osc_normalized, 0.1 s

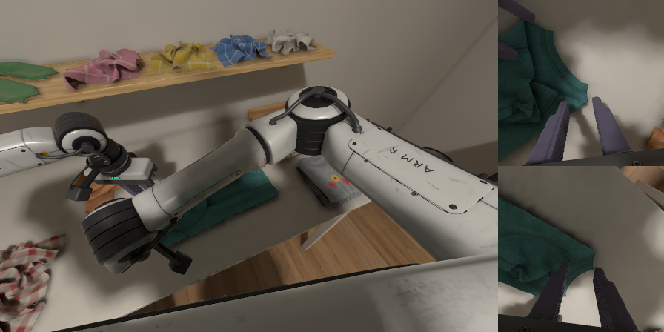R 313 195 835, 29 24 -92, -67 74 -2, 38. L 434 243 832, 7 0 -100, 15 99 1, 35. Base. Head -9 51. Camera 145 -12 1281, 62 -10 -78, -15 -99 0

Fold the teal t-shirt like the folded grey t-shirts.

[-0.002, 0.010, -0.021, 0.004, 0.008, -0.012, 0.41, -0.002, -0.002, -0.025, -0.008, 0.001, 0.013, 0.46, 0.000, 0.000, 0.000, 0.000, 0.000]
